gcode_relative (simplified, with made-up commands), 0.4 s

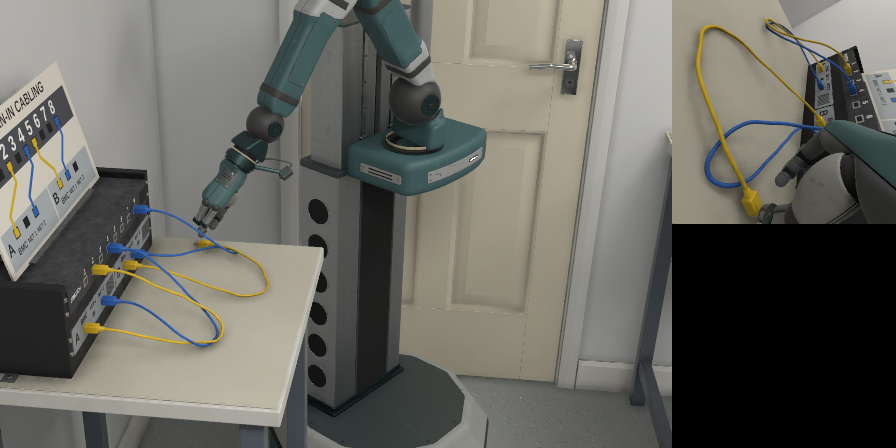R -71 -496 49, -39 -10 -92, 24 -97 0, 11, tips 15 28 124, 15 66 125, 7 43 74. Base. Camera 1303 -1699 949, -59 68 -44, 75 66 1

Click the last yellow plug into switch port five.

G91 G1 X-0.4 Y0.2 Z-2.9 A0.0 B0.1 C-0.1 S11.5
